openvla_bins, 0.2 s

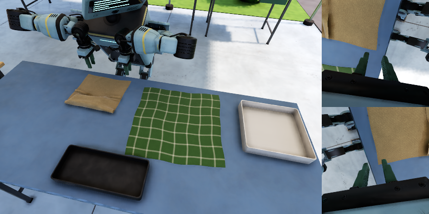R -415 -256 1079, -3 65 76, -23 74 -64, 32. L -189 -210 1048, -3 65 76, 22 -74 64, 32. Base. Camera 750, 3 -65 -76

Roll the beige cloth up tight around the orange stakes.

123 138 132 128 128 128 75 125 137 134 128 128 128 75 128 128 128
